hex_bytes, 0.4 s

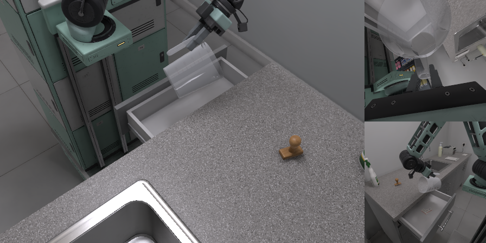R 15 674 823, -68 63 -37, 32 -20 -93, 22. Camera 873, -1 78 63, 100 1 0

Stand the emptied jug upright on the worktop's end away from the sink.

92E9966AF8ECB6391FE45
